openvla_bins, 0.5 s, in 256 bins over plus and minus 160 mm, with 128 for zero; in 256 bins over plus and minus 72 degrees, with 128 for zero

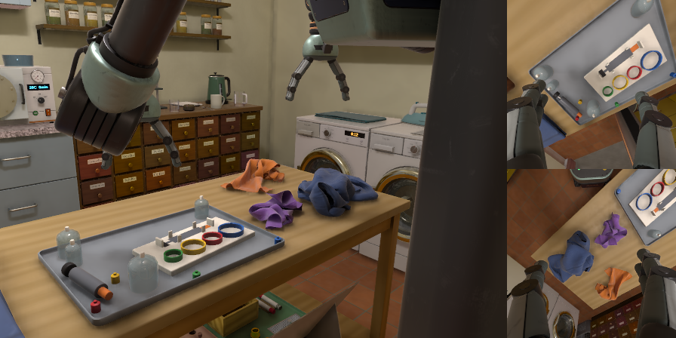R 166 -191 1026, -2 96 27, -99 2 -12, 126, tips 0 -75 146, 12 74 147, -12 74 147. L -243 -18 863, -2 96 27, 99 -2 12, 126, tips 0 75 145, 12 -74 147, -12 -74 147. Base. Camera 429, 2 -96 -27

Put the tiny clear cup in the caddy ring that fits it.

128 128 129 128 128 128 255 128 128 128 128 128 128 128 128 128 88 163 112 128 125 127 190 128 114 128 128 145 128 128 145 128 128 128 128
